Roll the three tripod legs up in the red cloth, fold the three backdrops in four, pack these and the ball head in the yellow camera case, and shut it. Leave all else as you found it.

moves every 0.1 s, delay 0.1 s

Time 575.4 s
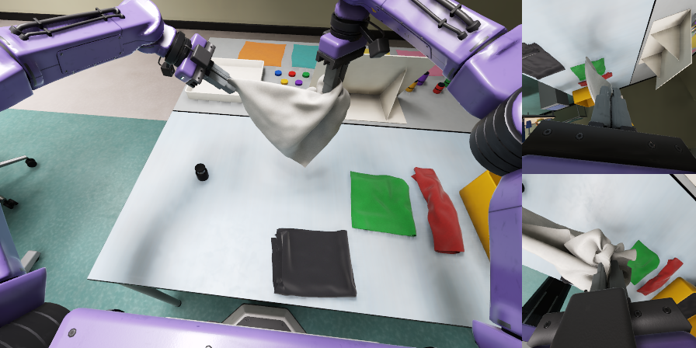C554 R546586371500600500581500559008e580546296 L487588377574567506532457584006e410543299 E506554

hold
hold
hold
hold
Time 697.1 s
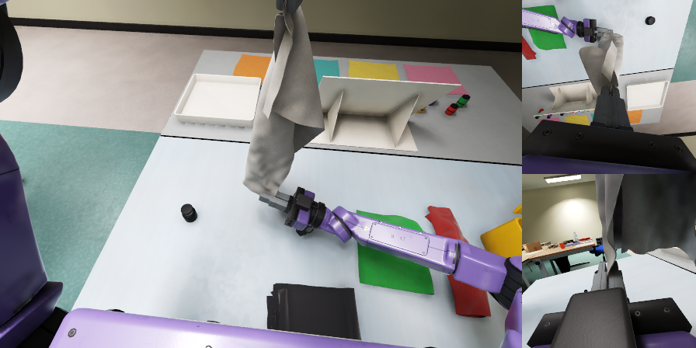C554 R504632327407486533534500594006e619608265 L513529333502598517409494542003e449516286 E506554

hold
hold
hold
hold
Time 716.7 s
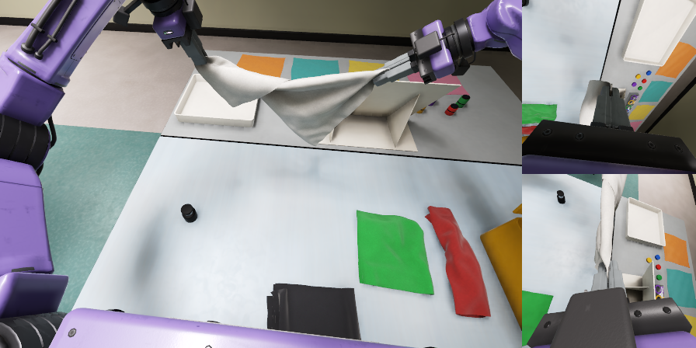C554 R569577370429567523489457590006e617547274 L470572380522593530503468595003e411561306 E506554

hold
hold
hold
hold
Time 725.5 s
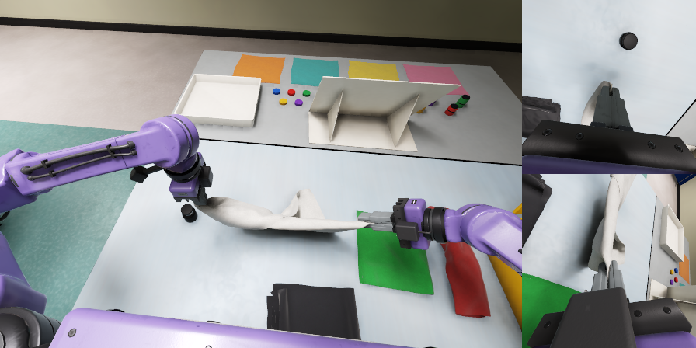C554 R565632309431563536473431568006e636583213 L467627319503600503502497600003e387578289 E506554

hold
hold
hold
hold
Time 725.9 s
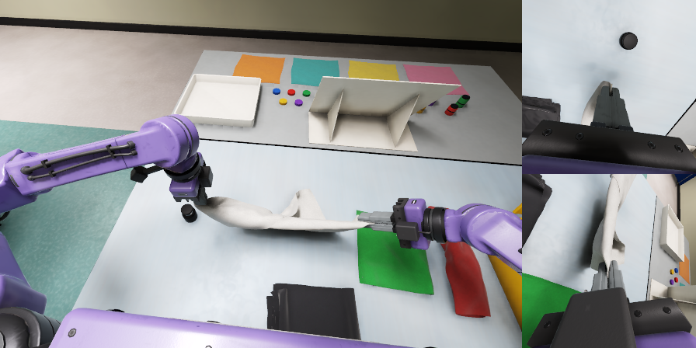C554 R565632309431563536473431568006e636583213 L467627319503600503502497600003e387578289 E506554

hold
hold
hold
hold
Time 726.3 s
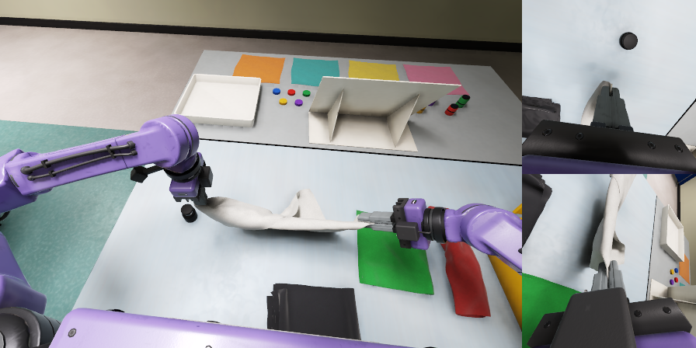C554 R565632309431563536473432568006e636583213 L467627319503600503502497600003e387578289 E506554

hold
hold
hold
hold
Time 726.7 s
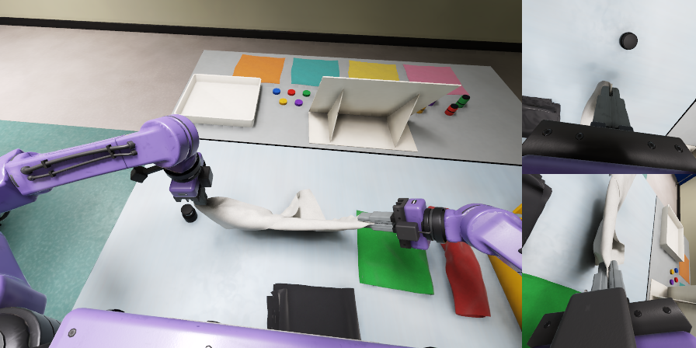C554 R565632309431563536473432568005e636583213 L467627319503600503502497600003e387578289 E506554

hold
hold
hold
hold
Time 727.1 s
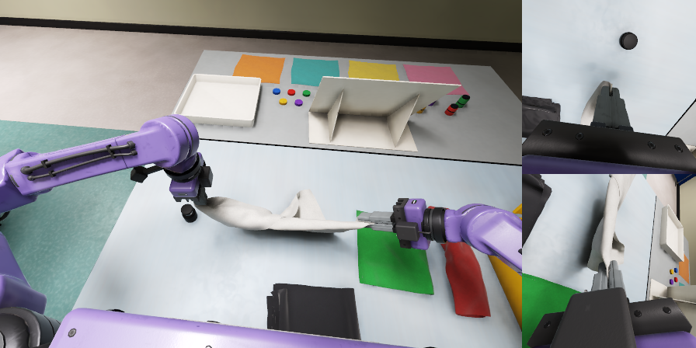C554 R565632309431563536473431568006e636583213 L467627319503600503502497600003e387578289 E506554

hold
hold
hold
hold
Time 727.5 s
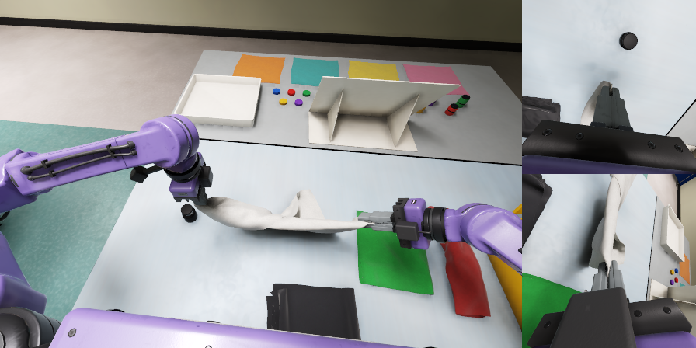C554 R565632309431562537474431568006e636583213 L467627319503600503502497600003e387578288 E506554

hold
hold
hold
hold
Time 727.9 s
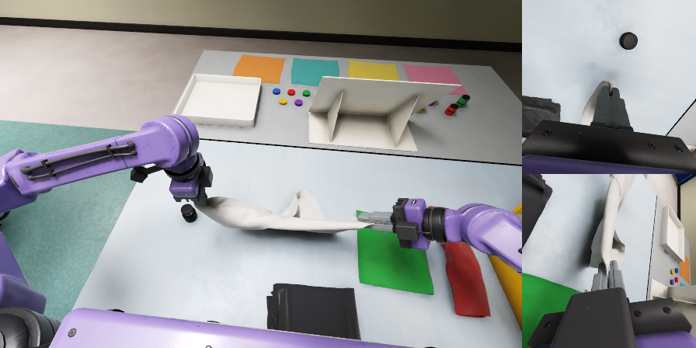C554 R565632309431563536473432568006e636583213 L467627319503600503502497600003e387578289 E506554

hold
hold
hold
hold
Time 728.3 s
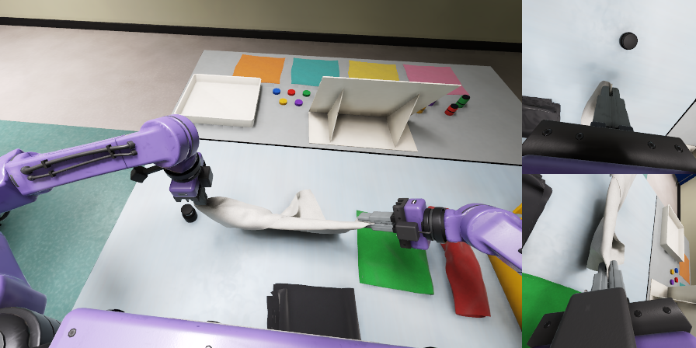C554 R565632309431563536473432568006e636583213 L467627319503600503502497600003e387578289 E506554

hold
hold
hold
hold
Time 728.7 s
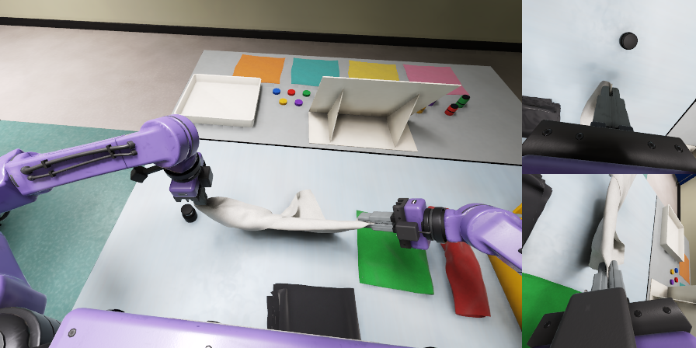C554 R565632309431563536473432568006e636583213 L467627319503600503502497600003e387578289 E506554

hold
hold
hold
hold
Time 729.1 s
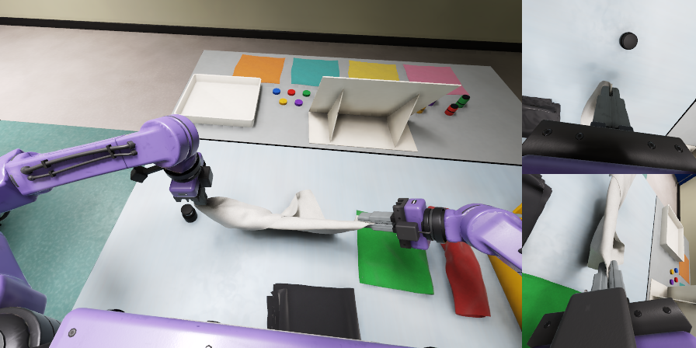C554 R565632309431563536473431568006e636583213 L467627319503600503502497600003e387578289 E506554

hold
hold
hold
hold
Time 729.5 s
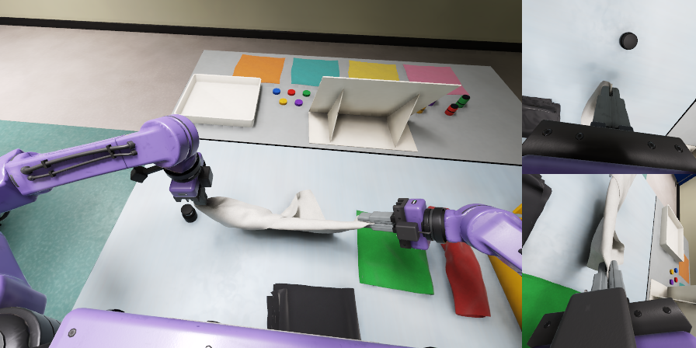C554 R565632309431563536473431568006e636583213 L467627319503600503502497600003e387578289 E506554

hold
hold
hold
hold
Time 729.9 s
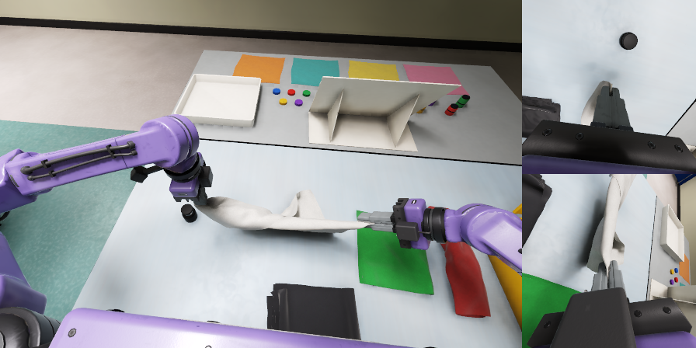C554 R565632309431563536473432568006e636583213 L467627319503600503502497600003e387578289 E506554

hold
hold
hold
hold
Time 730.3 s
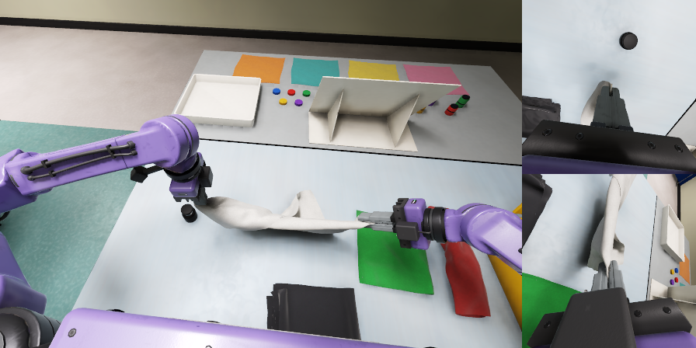C554 R565632309431563536473432568006e636583213 L467627319503600503502497600003e387578289 E506554

hold
hold
hold
hold
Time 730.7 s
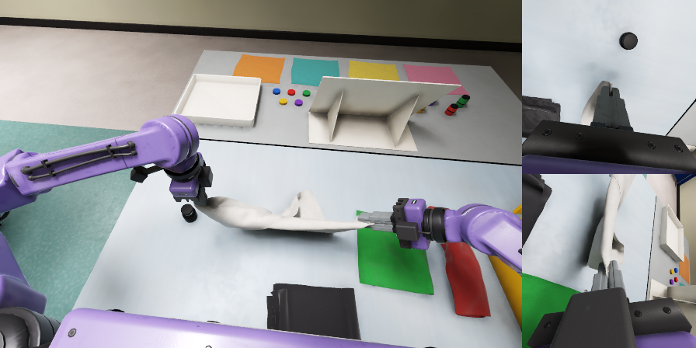C554 R565632309431563537473431567006e636583213 L467627319503600503502497600003e387578289 E506554

hold
R500500500500500499500
hold
R500500500
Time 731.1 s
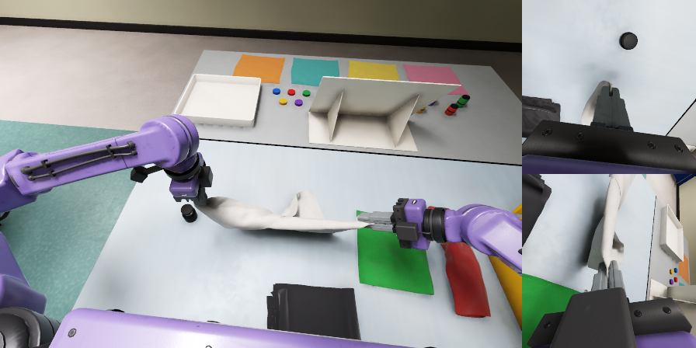C554 R565632309431563536473431568006e636583213 L467627319503600503502497600003e387578289 E506554

hold
hold
hold
hold
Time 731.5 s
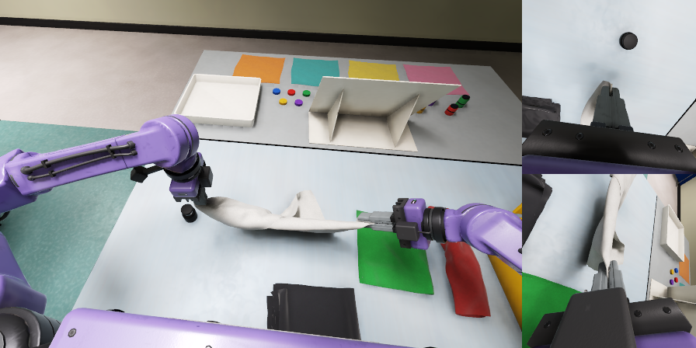C554 R565632309431563536472432568006e636583213 L467627319503600503502497600003e387578289 E506554

hold
hold
R500499500501501501500
hold
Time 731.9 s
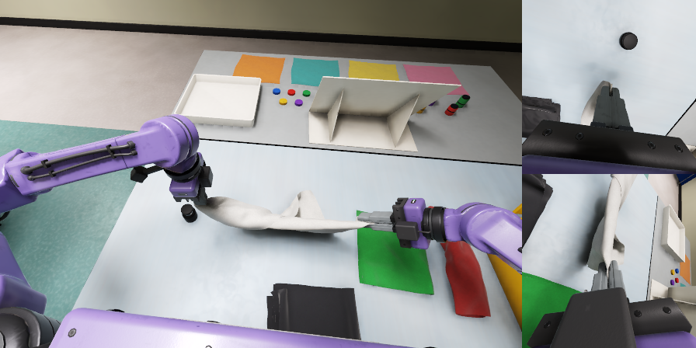C554 R565632309431563536472432568006e636583213 L467627319503600503502497600003e387578289 E506554

R500500500500500500500
hold
hold
hold
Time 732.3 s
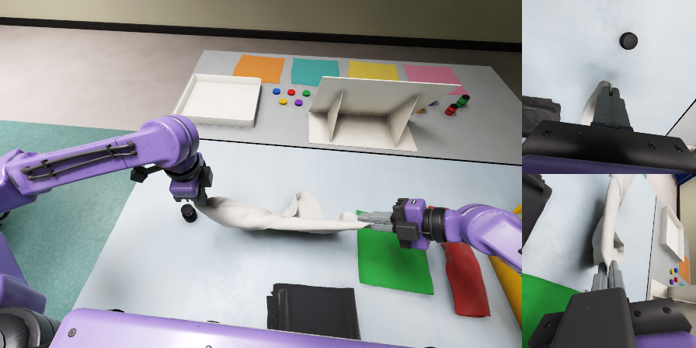C554 R565632309431563536473431568006e636583213 L467627319503600503502497600003e387578289 E506554

hold
hold
hold
hold
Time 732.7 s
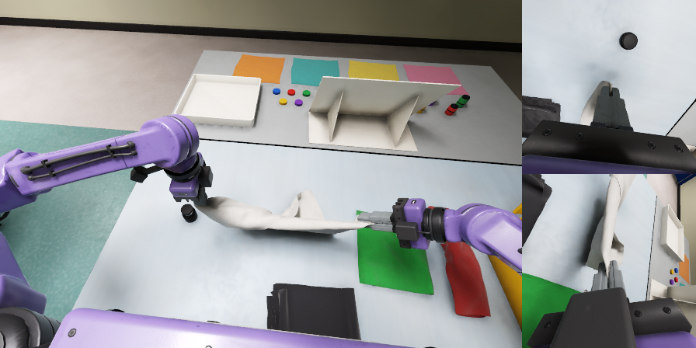C554 R565632309431563536473431568006e636583213 L467627319503600503502497600003e387578289 E506554

hold
hold
hold
hold
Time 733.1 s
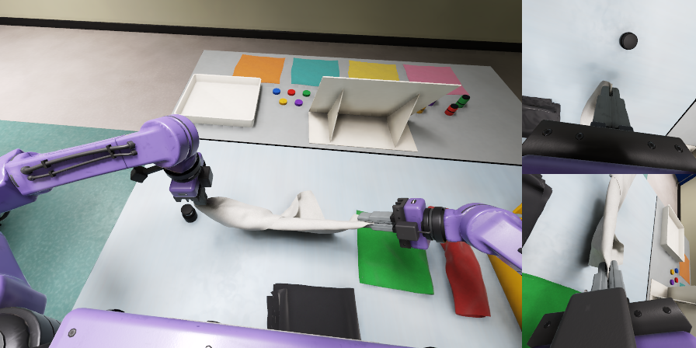C554 R565632309431563536473432568006e636583213 L467627319503600503502497600003e387578289 E506554

hold
hold
L501503499
L503507497
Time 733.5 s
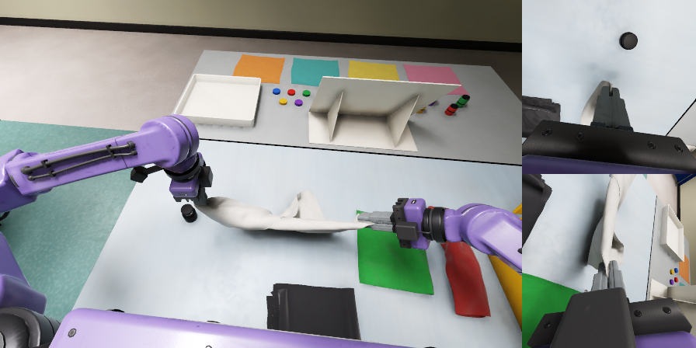C554 R565632309431563536473431568006e636583213 L467627319503600503502497600003e387578289 E506554

L508514493499499501500
L511520490
L515527488499498501500
L517532486499497501500e513516511
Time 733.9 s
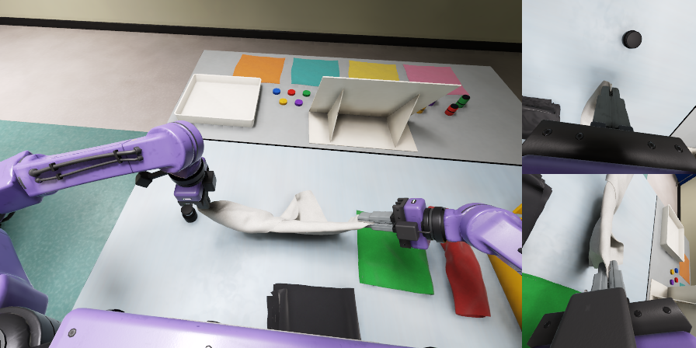C554 R565632309431563536473432568006e636583213 L469631317502600502501498600003e389580290 E506554

L519535486498497501500e515520512
L519537486498497501500
L519537487
L519537488500498501500
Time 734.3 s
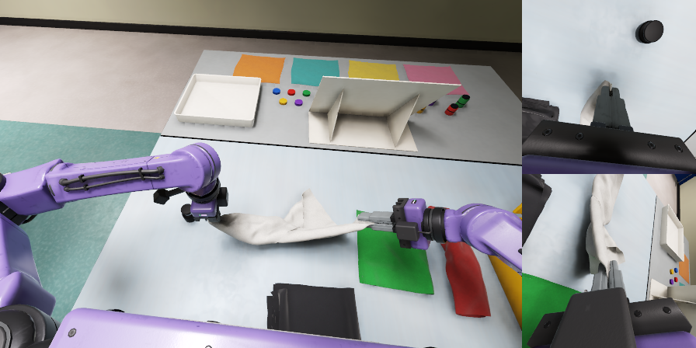C554 R565632309431563536473431568006e636583213 L475641313500600500498500600003e393585294 E506554

L519537488500498500500
L519536489500497500500e517523507
L518534490
L516531492500498500500
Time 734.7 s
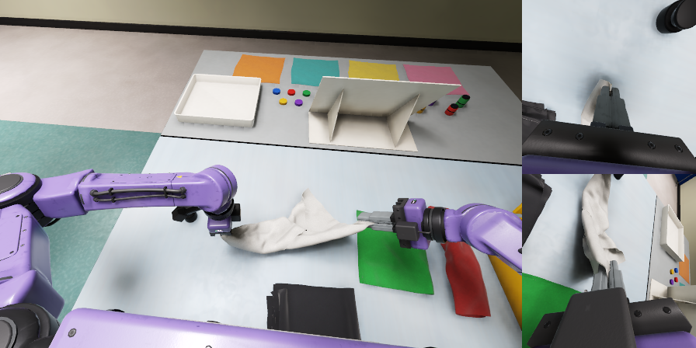C554 R565632309431563536473432568006e636583213 L481654309500600500495500600003e399591297 E506554

L512524494
L508516496
L504509498
hold
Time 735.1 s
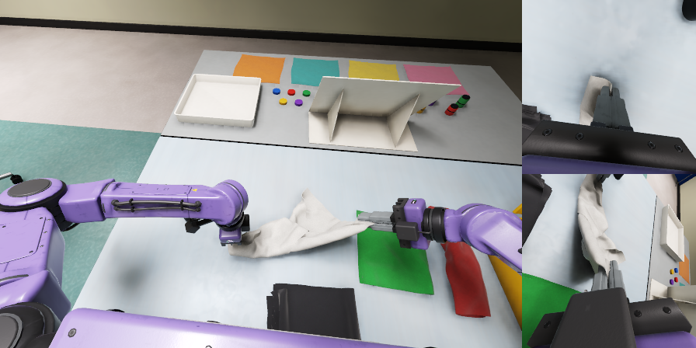C554 R565632309431563536473431568006e636583213 L485662307499600500494500600003e403597298 E506554

hold
hold
hold
hold
L500499500500499500529
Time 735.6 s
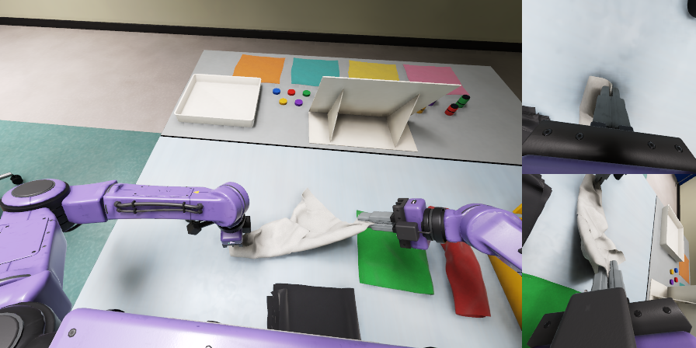C554 R565632309431563536473431568006e636583213 L486663307499600500494500600003e403597299 E506554

hold
hold
hold
hold
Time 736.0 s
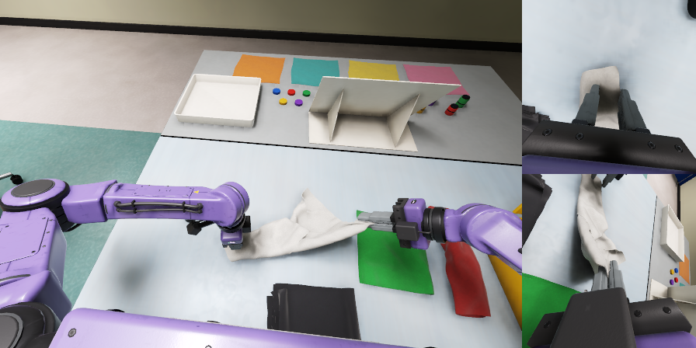C554 R565632309431563536473432568006e636583213 L486663307499600500493500600032e403597299 E506554

hold
hold
L500498500500500500503
L500493500501500499509
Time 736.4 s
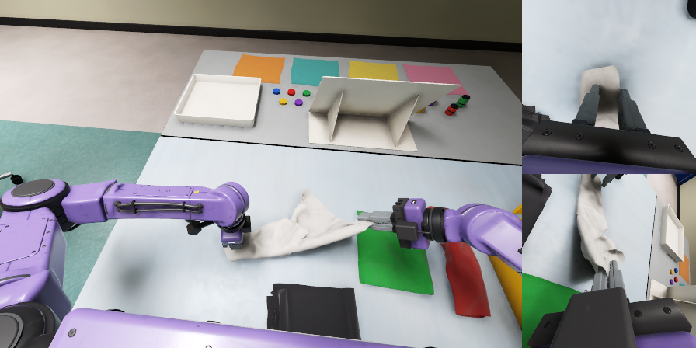C554 R565632309431563536473432568006e636583213 L486663307499600500493500600032e404597299 E506554

L501481502e498493501
L502469504500499499507e499487504
L506457509500498500500e504480510
L510451514500497500500e509475514
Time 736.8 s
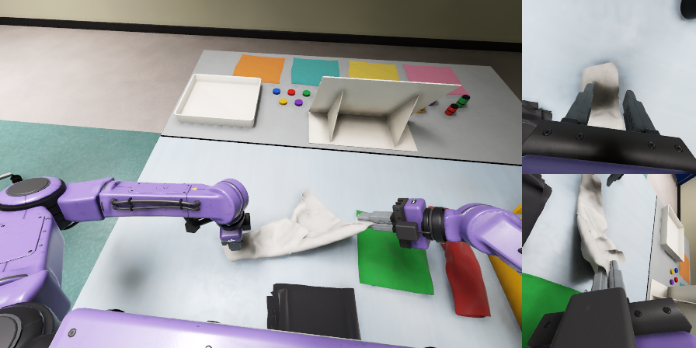C554 R565632309431563536473432568006e636583213 L486659307501600500493500600048e403595299 E506554

L516457519500497500500e515478516
L520469523500496500500e522482517
L527481529499496500500e529490518
L534487534500496500503e538493520
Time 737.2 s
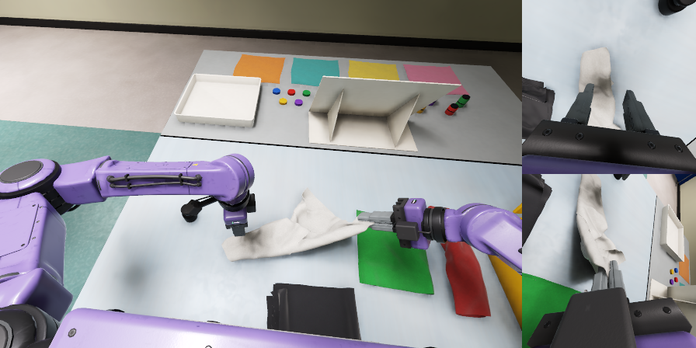C554 R565632309431563536473431568006e636583213 L489645312501600501490499599048e407588304 E506554

L542490539500496500500e546495521
L548492541500496500500e552496520
L552493540500496500500e555498517
L553495538501496500500e557499513
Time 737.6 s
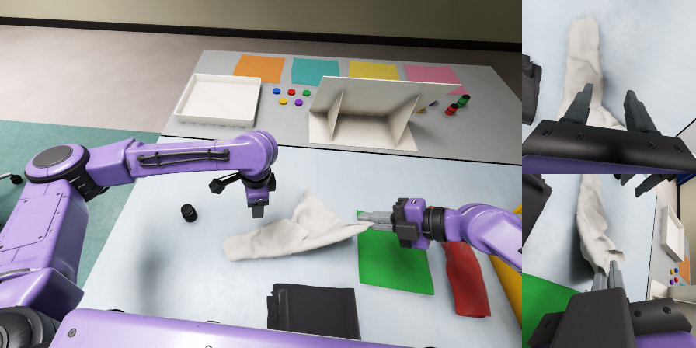C554 R565632309431563536473431567006e636583213 L503641324500600500484500599051e420586310 E506554

L552498534501496499500e556500509
L550501530501495499500e554500505
L548507525501495499500e553504501
L547513521501495499500e552508497
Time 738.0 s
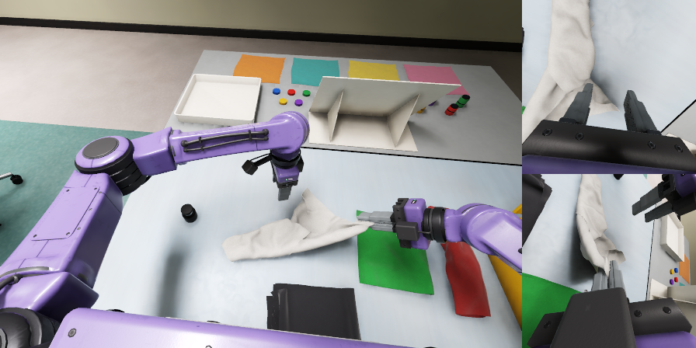C554 R565632309431563536473431568006e636583213 L519640336500600499480501598051e439585314 E506554

L547522518501496499500
L547529516501496499500
L544533513501496500500
L539532511501496500500
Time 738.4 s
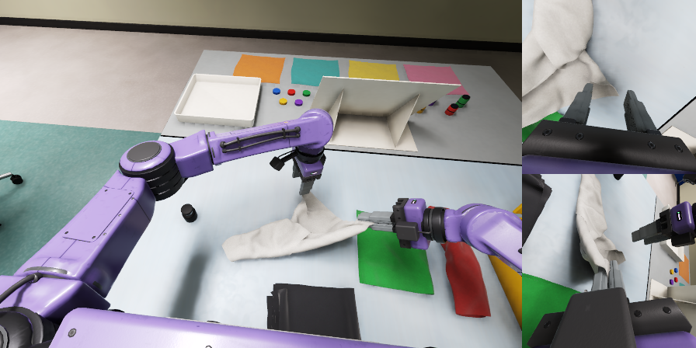C554 R565632309431563536473431567006e636583213 L535645343500600499475501597051e457588312 E506554

L530526507
L521519504502498499500
L511511502
hold
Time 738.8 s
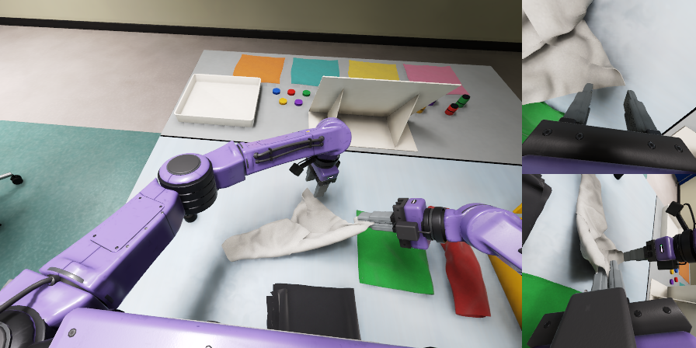C554 R565632309431563536473432568006e636583213 L546654345499600499471501596051e472590307 E506554

hold
hold
hold
hold
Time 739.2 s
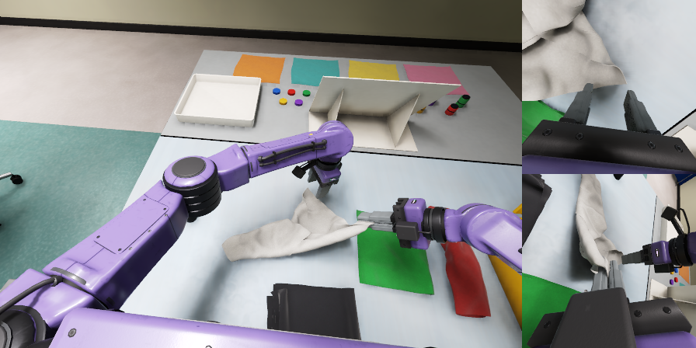C554 R565632309431563536473432568006e636583213 L547655346500600500471500596051e473590306 E506554

hold
hold
L500500500
hold
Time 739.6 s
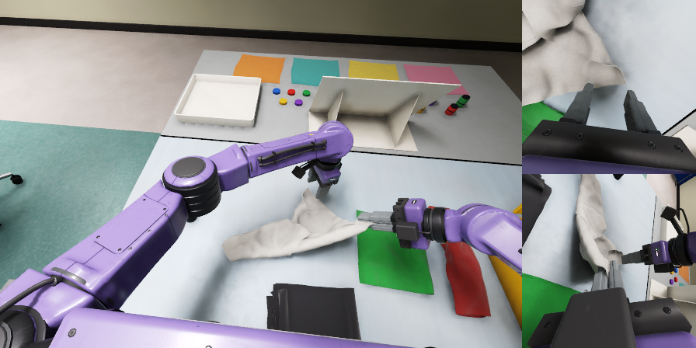C554 R565632309431563536473431568006e636583213 L547655346500600500471500596051e473590306 E506554

hold
hold
hold
hold
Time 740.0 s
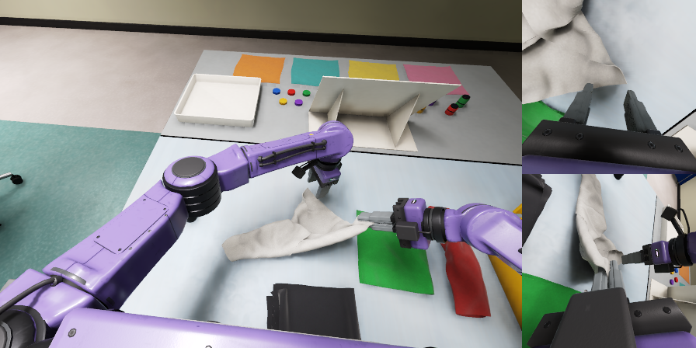C554 R565632309431563536473431568006e636583213 L547656346500600500471500596051e473590306 E506554

hold
hold
hold
hold
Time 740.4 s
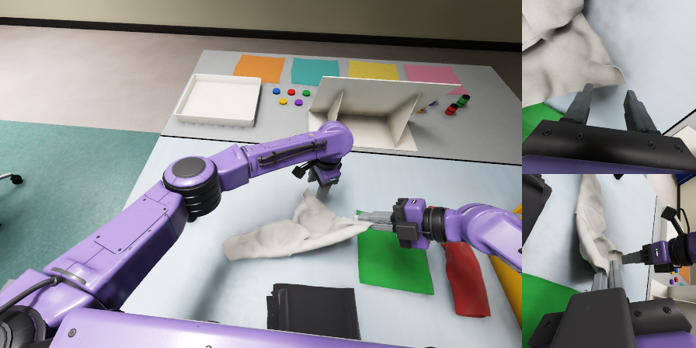C554 R565632309431563537473431567006e636583213 L547655346500600500471500596051e473590306 E506554

hold
hold
hold
hold
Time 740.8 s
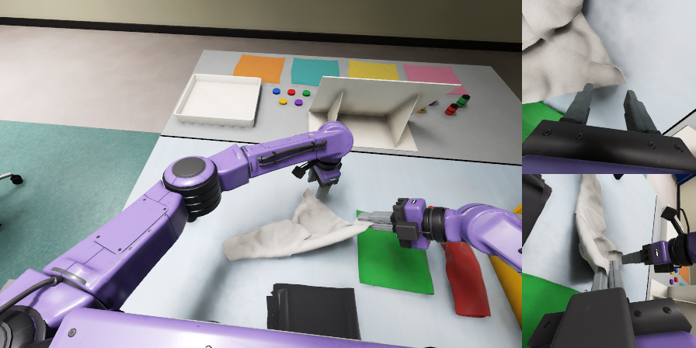C554 R565632309431563536473431568006e636583213 L547655346500600500471500596051e473590306 E506554

hold
hold
hold
hold
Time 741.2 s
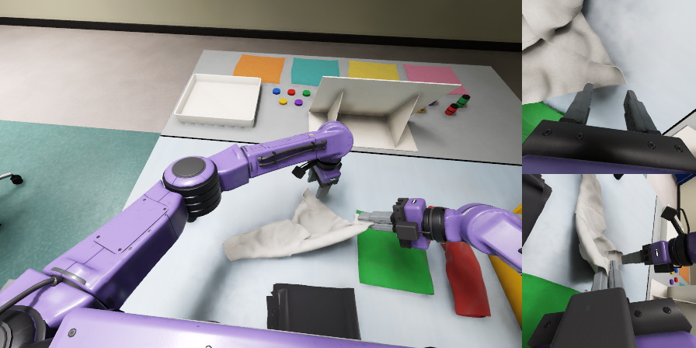C554 R565632309431563536473431568006e636583213 L547655346500600500471500596051e473590306 E506554

hold
hold
hold
hold
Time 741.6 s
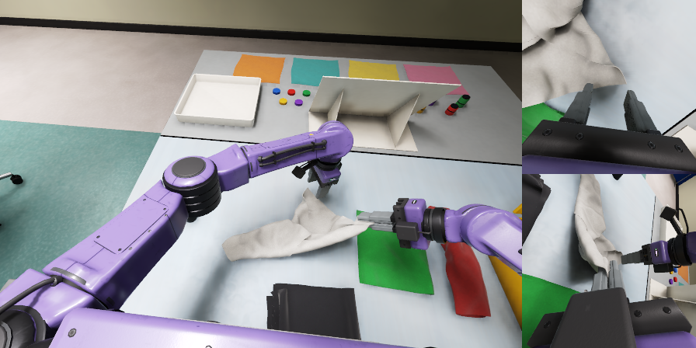C554 R565632309431562537474431568006e636583213 L547656346500600500471500596051e473590306 E506554

hold
hold
hold
hold
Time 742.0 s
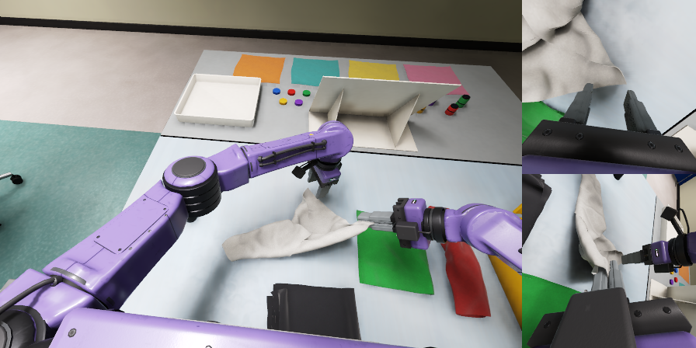C554 R565632309431563536473431567006e636583213 L547655346500600500471500596051e473590306 E506554

hold
hold
hold
hold
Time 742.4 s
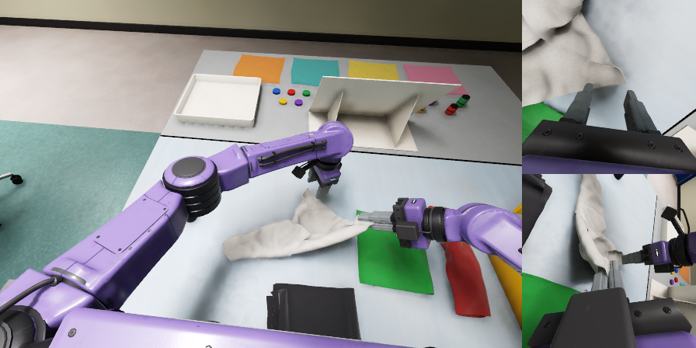C554 R565632309431563536473431568006e636583213 L547655346500600500471500596051e473590306 E506554

hold
hold
hold
hold
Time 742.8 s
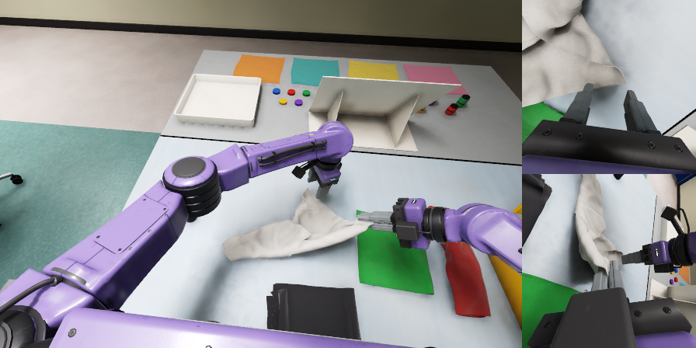C554 R565632309431563536473431568006e636583213 L547655346500600500471500596051e473590306 E506554

hold
hold
hold
hold
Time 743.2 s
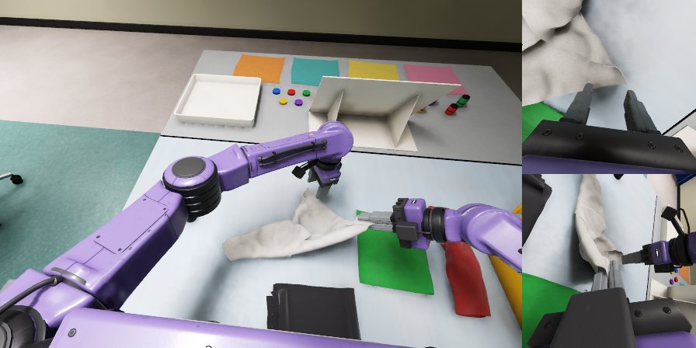C554 R565632309431563536473431568006e636583213 L547655346500600500471500596051e473590306 E506554

hold
hold
hold
hold
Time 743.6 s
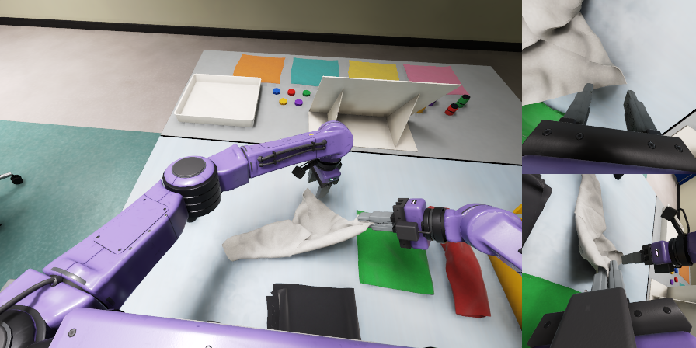C554 R565632309431563536473432568006e636583213 L547655346500600500471500596051e473590306 E506554

hold
hold
hold
hold
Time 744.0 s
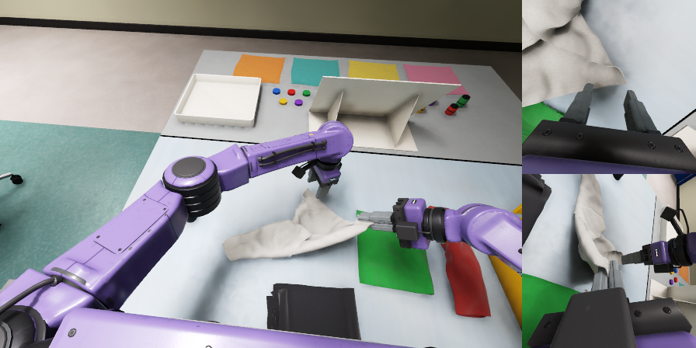C554 R565632309431563536473431567006e636583213 L547655346500600500471500596051e473590306 E506554

hold
hold
R500499500
hold
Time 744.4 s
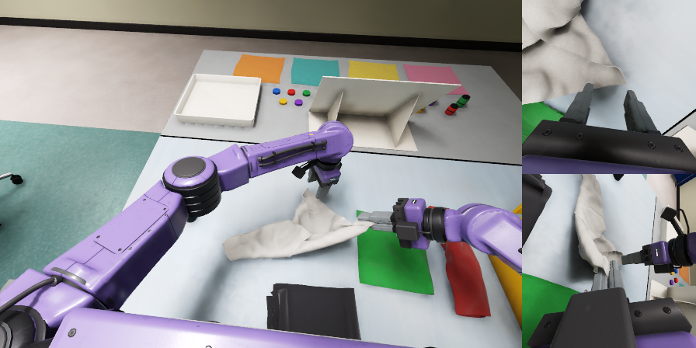C554 R565632309431563536473431567006e636583213 L547655346500600500471500596051e473590306 E506554

hold
hold
hold
hold
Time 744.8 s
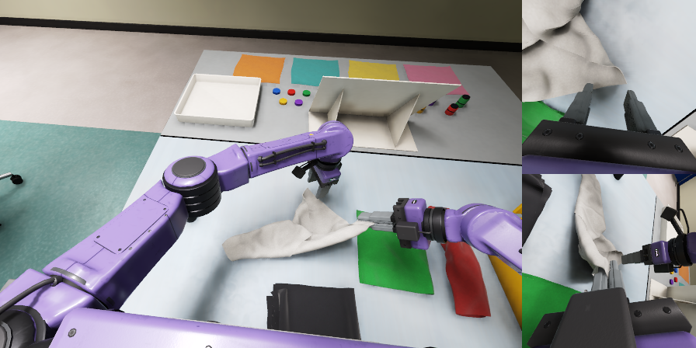C554 R565632309431563536473431568006e636583213 L547655346500600500471500596051e473590306 E506554

hold
hold
hold
hold
